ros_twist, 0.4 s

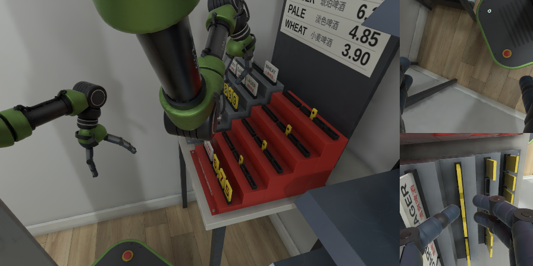R 594 -89 203, -5 9 -100, -76 65 9, 16, tips 0 -17 146, 12 16 146, -12 16 146. L 241 165 -28, 14 -44 -89, -83 43 -34, 126, tips 0 75 145, 12 -74 147, -12 -74 147. Base. Camera -70 -391 549, 65 43 -62, 55 -83 1

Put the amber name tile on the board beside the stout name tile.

right_twist: {linear: {x: 0.202, y: 0.107, z: 0.053}, angular: {x: 0.08, y: -0.08, z: -0.01}}
right_gripper: {position: 0.016}
right_thumb: {thumb_x: 0.000, thumb_y: 0.000, thumb_z: 0.000}
right_index: {index_x: 0.000, index_y: 0.000, index_z: 0.000}
right_middle: {middle_x: 0.000, middle_y: 0.000, middle_z: 0.000}
left_twist: {linear: {x: 0.000, y: 0.000, z: 0.000}, angular: {x: 0.00, y: 0.00, z: 0.00}}
left_gripper: {position: 0.126}
left_thumb: {thumb_x: 0.000, thumb_y: 0.000, thumb_z: 0.000}
left_index: {index_x: 0.000, index_y: 0.000, index_z: 0.000}
left_middle: {middle_x: 0.000, middle_y: 0.000, middle_z: 0.000}
cmd_vel: {linear: {x: 0.000, y: 0.000}, angular: {z: 0.000}}
